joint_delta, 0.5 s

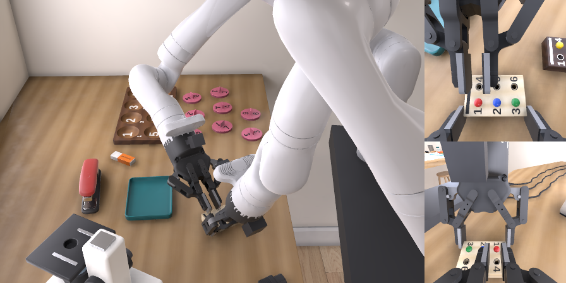R joints 11 61 -3 77 -52 82 141, 459 16 53, -53 71 -47, 80 60 0, 15. L joints 8 35 -31 132 -29 -12 53, 413 48 22, 30 -40 -87, -80 -59 0, 74. Camera 352 754 733, 11 -81 -58, -99 -13 -1

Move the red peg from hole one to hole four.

R513509491511491473506500 L502507502500500495500491
